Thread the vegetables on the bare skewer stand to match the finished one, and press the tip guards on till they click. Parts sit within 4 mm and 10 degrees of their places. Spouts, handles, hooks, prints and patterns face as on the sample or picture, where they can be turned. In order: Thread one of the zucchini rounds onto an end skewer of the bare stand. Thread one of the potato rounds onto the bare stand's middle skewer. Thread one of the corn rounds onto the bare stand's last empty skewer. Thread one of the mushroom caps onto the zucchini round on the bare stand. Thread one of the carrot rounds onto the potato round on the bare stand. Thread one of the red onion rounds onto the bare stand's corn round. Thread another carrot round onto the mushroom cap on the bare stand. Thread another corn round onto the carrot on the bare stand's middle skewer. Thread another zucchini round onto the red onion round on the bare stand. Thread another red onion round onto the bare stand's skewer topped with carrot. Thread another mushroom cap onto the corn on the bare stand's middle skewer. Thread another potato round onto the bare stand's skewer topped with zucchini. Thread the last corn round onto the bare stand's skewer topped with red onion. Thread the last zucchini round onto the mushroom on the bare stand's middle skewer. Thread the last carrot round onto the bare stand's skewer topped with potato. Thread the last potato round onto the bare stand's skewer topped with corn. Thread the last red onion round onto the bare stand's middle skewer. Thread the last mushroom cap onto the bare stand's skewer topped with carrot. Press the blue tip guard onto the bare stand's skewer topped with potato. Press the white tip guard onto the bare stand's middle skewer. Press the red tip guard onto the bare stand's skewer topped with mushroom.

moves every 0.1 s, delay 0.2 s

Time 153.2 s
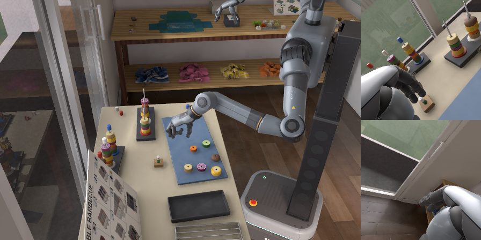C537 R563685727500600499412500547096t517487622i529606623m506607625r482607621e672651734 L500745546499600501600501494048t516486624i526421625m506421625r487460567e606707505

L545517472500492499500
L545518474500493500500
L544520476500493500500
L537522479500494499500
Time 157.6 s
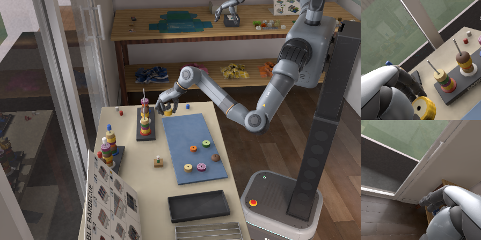C537 R563685728500600499412500547096t517487622i529606623m506607625r482607621e672651734 L481735584501600500600499505036t517480623i526427624m506427624r487458558e574715527

L469490545501502501500
L470492546501502500500
L471494547500503500500
L472496548
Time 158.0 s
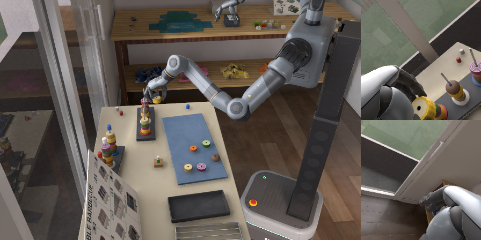C537 R563685728500600499412500547096t517487622i529606623m506607625r482607621e672651734 L468731603501600500600499502036t517480623i526427624m506427624r487458558e558711544

L474499549501502501500
L476502549501502501500
L479504544
L483506538501501501500t499494499
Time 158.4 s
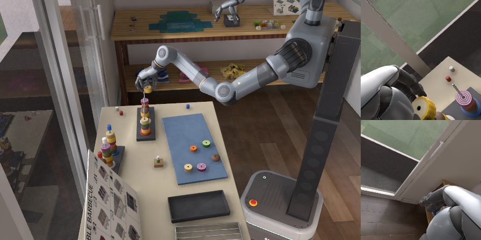C537 R563685728500600499412500547096t517487622i529606623m506607625r482607621e672651734 L456729625501600500600499499036t517480623i526427624m506427624r487458558e548703564

L490509525
L496510512
L499508503
hold
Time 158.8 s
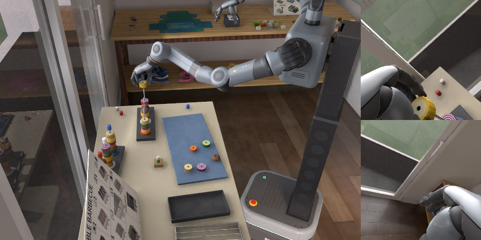C537 R563685728500600499412500547096t517487622i529606623m506607625r482607621e672651734 L450732639501600500600499497036t516480623i526427624m506427624r487458558e544695581

hold
hold
L501503501
L502506501
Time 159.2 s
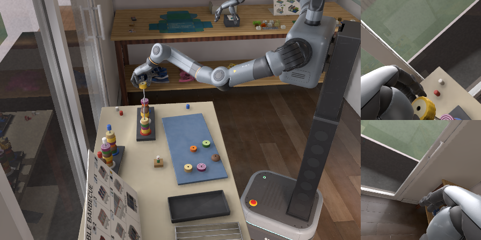C537 R563685727500600499412500547096t517487622i529606623m506607625r482607621e672651734 L449733639500600500600500497036t516480623i526427624m506427624r487458558e544695582

L502508501
L501506501
L500505500
L500505500
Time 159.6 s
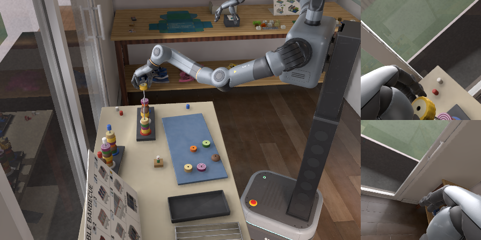C537 R563685728500600499412500547096t517487622i529606623m506607625r482607621e672651734 L450736639501600500600500497036t516480623i526427624m506427624r487458558e545696582

Lt502494499
L500504499
hold
hold
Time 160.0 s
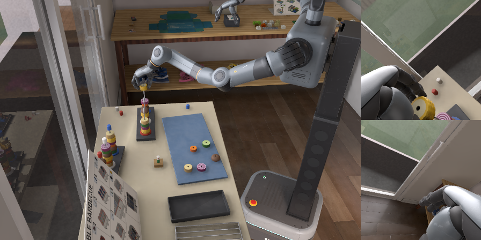C537 R563685727499600499412500547096t517487622i529606623m506607625r482607621e672651734 L450737640500600501600500497036t516480623i526427624m506427624r487458558e545696582

L500502500t501496500i500502500m500502500
L500500500t500499500i500501500m500501500
Lt500501500i500499500m500499500
Lt500501500i500499500m500499500
Lt500502500i500498500m500498500
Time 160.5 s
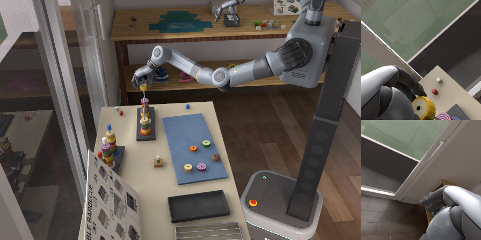C537 R563685728500600499412500547096t517487622i529606623m506607625r482607621e672651734 L450736639500600500600500497037t516480623i526427624m506427624r487458558e545696582

L500500500t500502500i500497500m500497500
L500495500t500503500i500497500m500496500
L500488500i500497500r500500501
L500481500i500498500r500501504
L500478500t501497500i500502500m500503500r500502508
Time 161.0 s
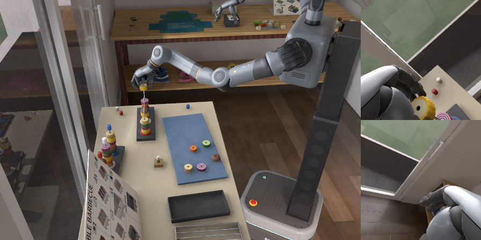C537 R563685728500600499412500547096t517487622i529606623m506607625r482607621e672651734 L450736640501600500600499497043t516483623i526424624m506423624r487458558e545696582

L500485500499500501500t501491500i499509500m500509500
Lt500488500i499511500m500512500
L499501500t500489500i499511500m500512500
L499502500t500491500i500504500m500505500
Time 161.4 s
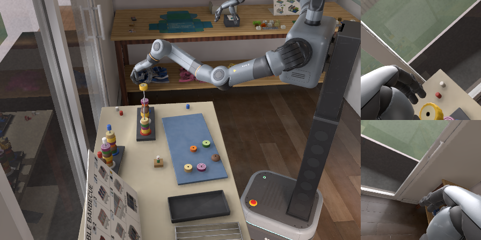C537 R563685728500600499412500547096t517487622i529606623m506607625r482607621e672651734 L450728640500600500600500497039t517481623i526425624m506425624r487460565e544694582

L500502500t500498500i500504500m500505500
Lt500498500i500504500
L501501500t500501500i500500501m500501500
L500502500t500496499i500501499m500502499r500500499
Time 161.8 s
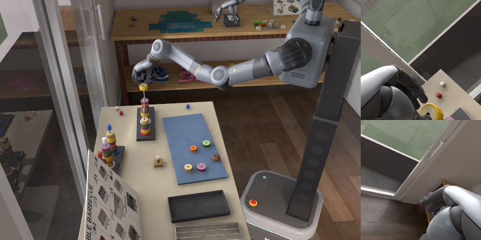C537 R563685728500600499412500547096t517487622i529606623m506607625r482607621e672651734 L450729640500600500600500497018t517470623i525435624m506436624r487460566e544694582

L500502500t500500501i500501500m500500501r500500501
L500502500t500497499i500503499m500502499r500500499
L500505500t501495499i500504500m500503499r500500498
L500509499t500499500i500499500m500501500r500500501e500500497
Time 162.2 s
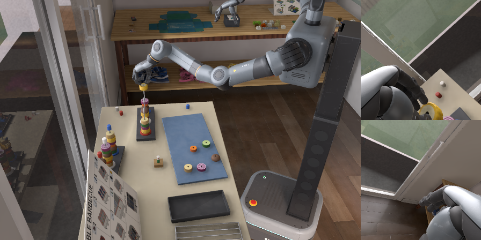C537 R563685728500600499412500547096t517487622i529606623m506607625r482607621e672651734 L450730640499600500600500497014t517468623i525437624m506438624r487460566e544694582

L501516499t500497500i500501500m500501500r500500501
L501525499500500499500t500494499i500501500m500502500r500499498
L500534499i500502499r500500497
L499541498r500500497
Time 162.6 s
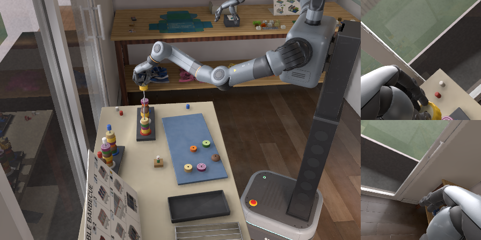C537 R563685728499600499412500547096t517487622i529606623m506607625r482607621e672651734 L450732640499600500600501497009t517466623i525440624m506441623r487460566e544694581

L498545498t500499500m500498501r500500497
L498545497t500502501i500498502
L499541497t500503501i500497502m500497502r500500497
L499538497t500504501m500497502r500499499
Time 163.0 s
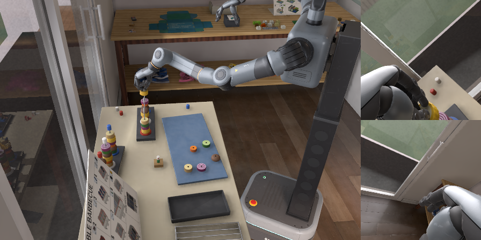C537 R564685727499600499412500547096t517487622i529606623m506607625r482607621e672651734 L450741640499600500600501497001t517461622i524443622m506445622r487460563e546696583

L499532497r500500501
L499526496m500497502r500500502
Lr500500502
Lt499504502r500500502
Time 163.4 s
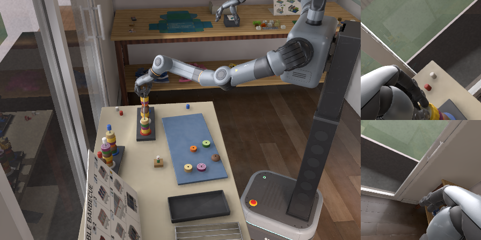C537 R564685727499600499412500547096t517487622i529606623m506607625r482607621e672651734 L450749640499600500600501497001t518462622i524443623m506444622r487459561e547697586

Lr500500502
Lt499505502
L499521496m500497502r500500501
L499514497t499506502i500495501m500496502r500500501
L499503497t499508502i501494501m500494502r500501502
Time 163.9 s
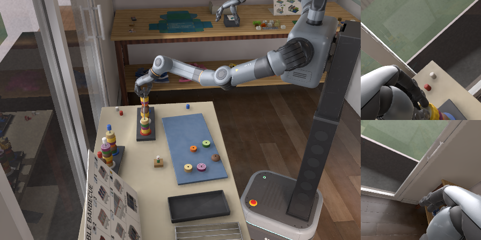C537 R565684727499600499412499547096t517487622i529606623m506607625r482607621e672651734 L450750640498600501600502497001t518461622i524443623m506444622r487459564e547697586

L499484497t499514502i501488501m500487502r500501502
L500464497t499520501i502483501m500482502
L504453497t500516500i501485500m500484500r500500501
L509460494i501491500
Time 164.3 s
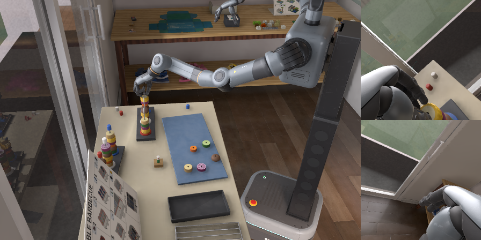C537 R562685728500600499412500547096t517487622i529606623m506607625r482607621e672651734 L449745640500600500600500497019t517471624i525435624m506435624r487460566e547698584

L518479485t500504500m500496500e502511472
L528498475
L534509468
L537513466
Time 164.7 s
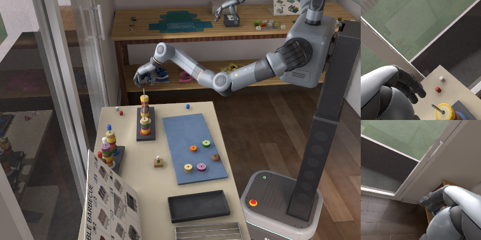C537 R563685728499600499412500547096t517487622i529606623m506607625r482607621e672651734 L456732635499600500600500497044t517484623i526423624m506422624r487460567e545699576

L539515466
L539515467
L538515467e529518460
L538516467e531514460
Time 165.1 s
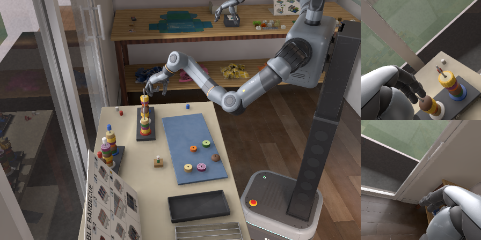C537 R563685727500600499412500547096t517487622i529606623m506607625r482607621e672651734 L471737620499600500600501497045t517484624i526423624m506422625r487460567e555711557

L538516466e533512462
L539515466500499499500e536510464
L539515466
L539515466
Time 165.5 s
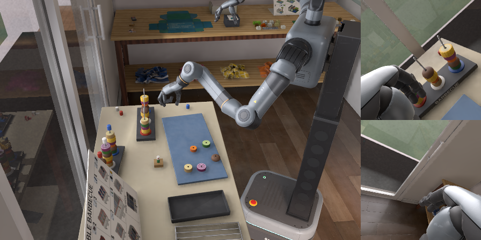C537 R563685728500600499412500547096t517487622i529606623m506607625r482607621e672651734 L488743606500600500600500498045t517484624i526423624m506422625r487460567e568718540

L538515466
L538515467
L538515467
L538515466e547488471
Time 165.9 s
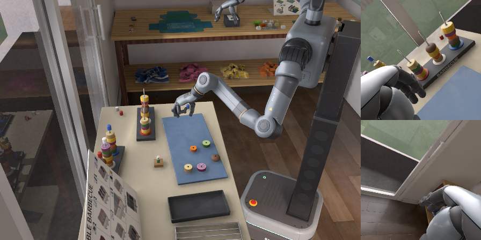C537 R563685728500600499412500547096t517487622i529606623m506607625r482607621e672651734 L504749591500600501600500498045t517484624i526423624m506422625r487460567e586720525

L538516467e548484473
L536516469e547482478
L530518474e540485486
L522521481e531489492
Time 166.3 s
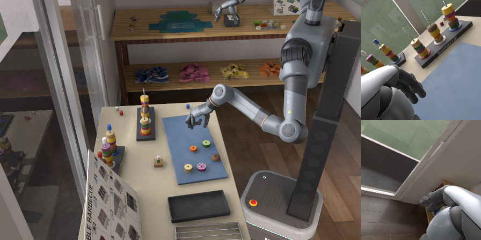C537 R563685728500600499412500547096t517487622i529606623m506607625r482607621e672651734 L521756576500600501600500499045t517484624i526423624m506422625r487460567e607715512

L511518490e517495498
L503514497e506500501
L500508500
hold
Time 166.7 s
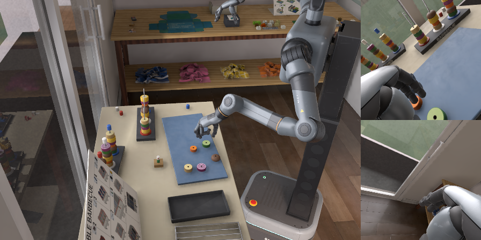C537 R563685727500600499412500547096t517487622i529606623m506607625r482607621e672651734 L528763569500600501600500499045t517484624i526423624m506422625r487460567e621710508

hold
hold
L500509500500499500500
L500519500
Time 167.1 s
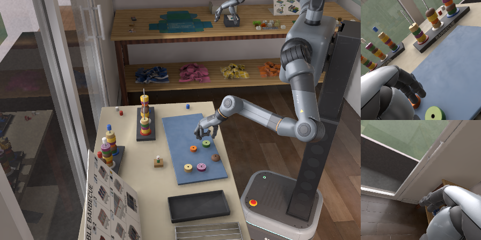C537 R563685728500600499412500547096t517487622i529606623m506607625r482607621e672651734 L528765569500600501600500499045t517484624i526423624m506422625r487460567e621711508

L500521500
L500519499t500496500i500502500m500503500
L501515499t500494500i500504500m500505500
L501509500t500494500i500504500m500505500
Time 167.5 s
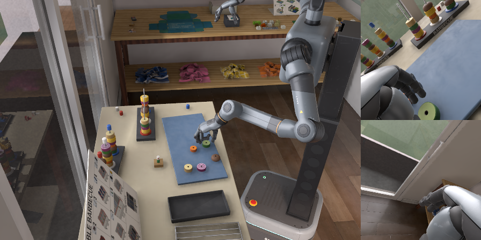C537 R563685728500600499412500547096t517487622i529606623m506607625r482607621e672651734 L528772569500600501600500500045t517484624i526423624m506422625r487460567e621713510

L500504500t500495500i500504500m500505500
Lt500496500i500504500m500505500
L500501500t501500500i500499500m500501500
Lt501496499i500501500m500501499r500500499
Lt501494499m500501499r500500497
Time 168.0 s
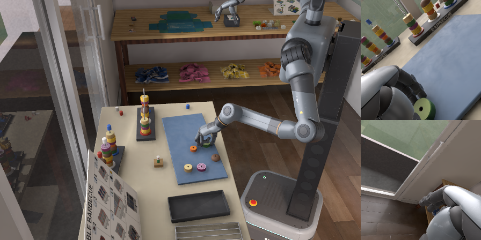C537 R563685728500600499412500547096t517487622i529606623m506607625r482607621e672651734 L528775569500600501600500500034t517478624i526427624m506428625r487460567e622714512

Lt500493499i500503500m500503499
L500499500t500495499r500500497
L500492500r500500497
L498482500t500495499r500500497
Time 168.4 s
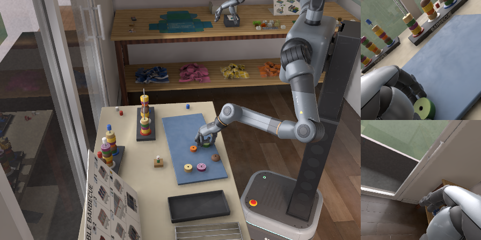C537 R563685728500600499412500547096t517487622i529606623m506607625r482607621e672651734 L528775569500600501600500500033t517477623i526427625m506428624r487460564e622714512

L490471504r500500497e487496494
L481464509e474499496
L469466515e462506503
L460472519r500499499e454510510
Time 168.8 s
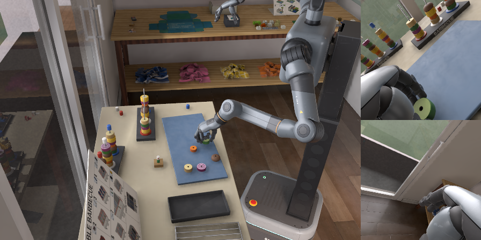C537 R563685727500600499412500547096t517487622i529606623m506607625r482607621e672651734 L527768570500600501600500500033t517477623i526427625m506429624r487460561e620713510

L456477521
L455479521
L456480522
L457480523
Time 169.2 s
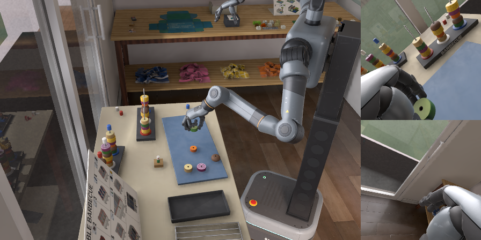C537 R563685728500600499412500547096t517487622i529606623m506607625r482607621e672651734 L511755577500600501600500499033t517477623i526427625m506429624r487459559e601716514

L457480524
L457481524501501500500
L457481525e458491526
L457481525
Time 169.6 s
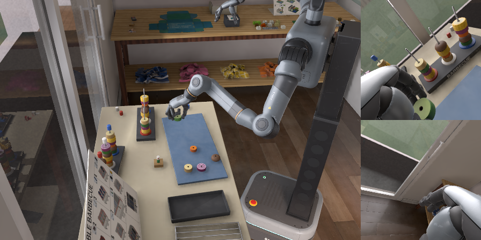C537 R563685727500600499412500547096t517487622i529606623m506607625r482607621e672651734 L492747588501600500600499499033t517477623i526427625m506429624r487459559e580717525

L457481525
L458482527500500501500
L459483529
L460484529
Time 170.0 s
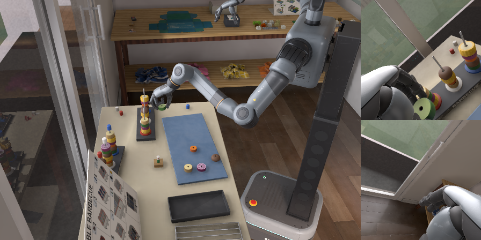C537 R563685727500600499412500547096t517487622i529606623m506607625r482607621e672651734 L473739599501600501600499498033t517477623i526427625m506429624r487459559e562713539

L465488527
L473493524
L484501516
L493506507
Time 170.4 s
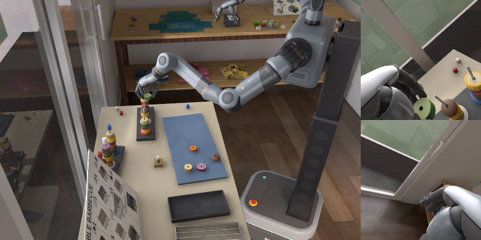C537 R563685728500600499412500547096t517487622i529606623m506607625r482607621e672651734 L456732612501600500600499498033t517477623i526427625m506429624r487459559e549704555

L498506501
L499503500500501501500
hold
hold
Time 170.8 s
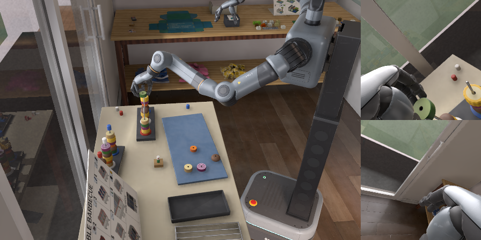C537 R563685728500600499412500547096t517487622i529606623m506607625r482607621e672651734 L451733616501600500600499498033t517477623i526427625m506429624r487459559e547702561

L502503500
L503507500
L502508500
L500506500
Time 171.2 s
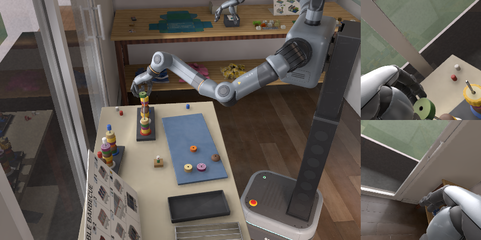C537 R563685728500600499412500547096t517487622i529606623m506607625r482607621e672651734 L452734616500600500600500497033t517477623i526427625m506429624r487459559e547702561

L500505500
L501505500
L501504500
L500503500
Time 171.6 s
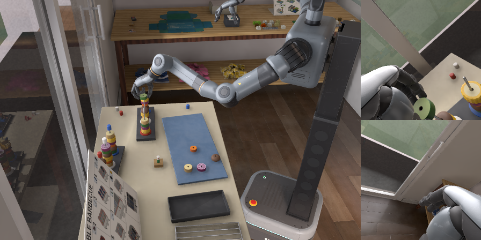C537 R563685728500600499412500547096t517487622i529606623m506607625r482607621e672651734 L452737616500600500600500497033t517477623i526427625m506429624r487459559e548703561

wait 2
L500501500t499497500m500502500r500499500
L500500500t500499500i500501500m500501500r500499500
Lt500501500i500499500m500499500r500501500
Li500498500m500499500r500501500
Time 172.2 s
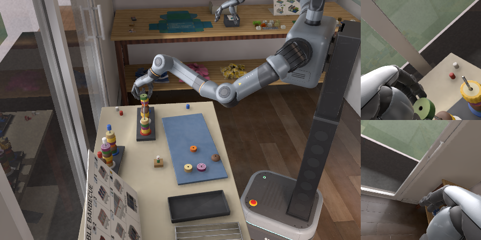C537 R563685728500600499412500547096t517487622i529606623m506607625r482607621e672651734 L452737616500600500600500497033t516477623i526427625m506428625r487458559e548703561

Lt500502500i500498500m500498500
L500499499t500502500i500497500m500497500
L500495500t500504500i500497500m500496500
L500489500r500500501
L499484501r500500504
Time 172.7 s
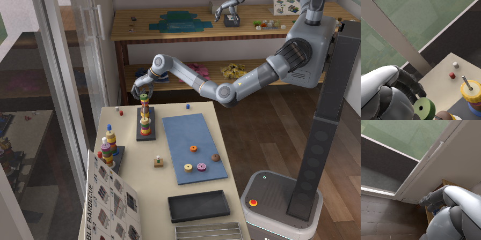C537 R563685728500600499412500547096t517487622i529606623m506607625r482607621e672651734 L452737616500600500600500497038t516480623i526424625m506425625r487459559e548703561

L499483501t500497500i500503500m500503500r500501508
L499489501t500490500i499509500m500509500
Lt500488500i499512500m500512500r500500504
L500501500t500489500i499512500m500512500
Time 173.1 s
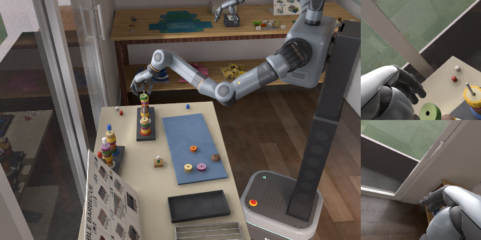C537 R563685728500600499412500547096t517487622i529606623m506607625r482607621e672651734 L452730617500600500600500497039t516481623i526424625m506425625r487460565e547702561

L500502500t501498499i500502499m500502499r500500499
L500502500t500502500i500502500m500502500r500500499
Lt500501500r500499500
L500502500t500497500i500504500m500503500r500500499
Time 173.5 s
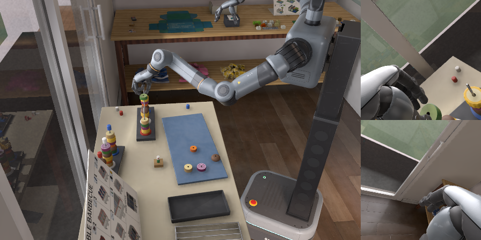C537 R563685728500600499412500547096t517487622i529606623m506607625r482607621e672651734 L452731617500600500600500497018t517470623i525435624m506435624r487460566e547701562

Lt500499500i500502500m500502500r500500501
L500502500
L501502500t500497499i500502499m500502499r500500499
L501505500t500499500i500501500m500501500r500500501
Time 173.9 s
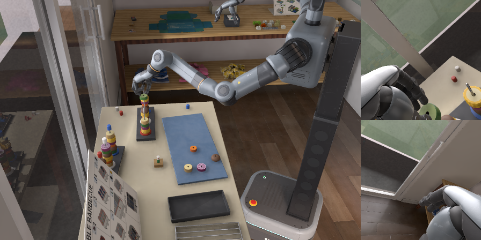C537 R563685728500600499412500547096t517487622i529606623m506607625r482607621e672651734 L451731617500600500600500497016t517470623i525437625m506438625r487460566e547702562

L500509500i500501500m500501500r500500499
L500516499t500497500i500502500m500502500r500500498
L500524499r500500497e503504498
L500531499t500496499i500502499r500500497
